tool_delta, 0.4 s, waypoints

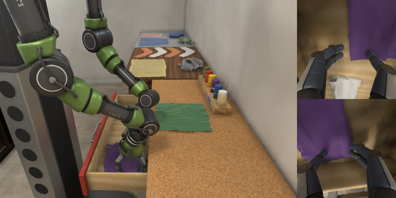R -69 637 637, 7 100 -1, 100 -7 -4, 55, tips 0 -57 146, 12 15 147, -12 15 146. L -64 639 818, 6 100 0, -100 6 3, 55, tips 0 57 145, 12 -15 146, -12 -15 147. Base. Camera 1369, -1 45 89, 100 2 0

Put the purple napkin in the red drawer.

R500499496500500500501t500500500i500500500m500500500 L500500495500500500499i500500500m500499500 B500500500
